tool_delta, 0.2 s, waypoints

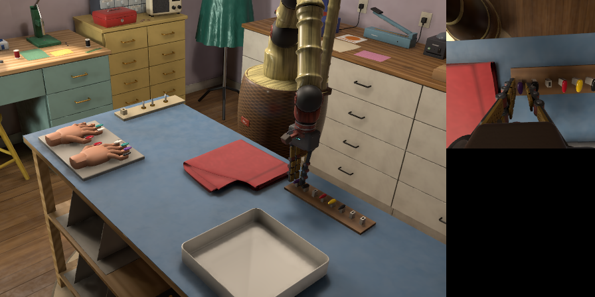R 274 814 1273, 0 100 0, 65 0 -76, 24. Camera 1661, 2 49 87, 100 -3 0

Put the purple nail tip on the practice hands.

R499500499500500500485
